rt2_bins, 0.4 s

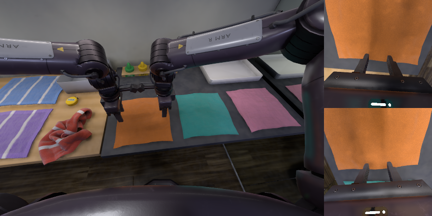R 462 -5 49, 0 0 -100, 99 13 0, 46. L 436 188 49, 0 0 -100, -99 -14 0, 46. Base. Head 0 52. Camera 131 1 494, 61 0 -79, 0 -100 0

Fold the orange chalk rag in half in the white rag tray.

0 126 128 107 128 128 128 149 126 128 107 128 128 128 147 128 128 128 128 128
